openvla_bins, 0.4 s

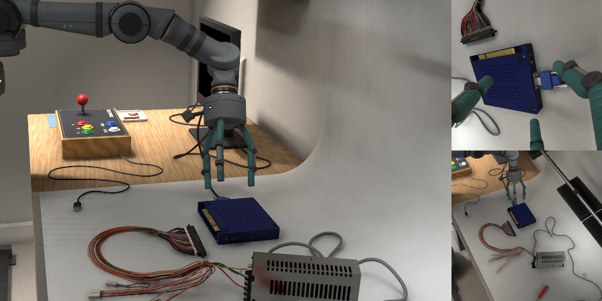R 2 73 1376, 2 97 -23, -73 17 66, 103. Base. Camera 563, 4 -95 -31

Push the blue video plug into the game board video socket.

131 135 126 175 203 126 206 128 128 128
